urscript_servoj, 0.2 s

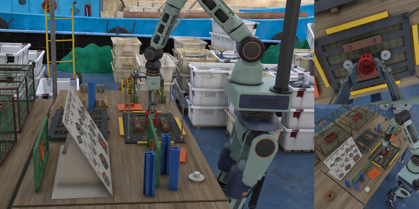R joints 4 40 -12 119 20 23 -39, 432 -107 78, 0 0 -100, 11 -99 0, 52. Torso joints 441. Base. Camera 448 1651 681, -2 -95 -31, -100 1 4
servoj([0.0759, 0.7059, -0.2123, 2.0735, 0.3571, 0.3959, -0.6779])
rq_move(159)
set_torso([0.441])
set_base([0.000, 0.000, 0.0000])

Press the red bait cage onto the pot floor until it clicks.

servoj([0.0684, 0.7021, -0.2175, 2.0756, 0.3532, 0.4004, -0.6716])
rq_move(176)
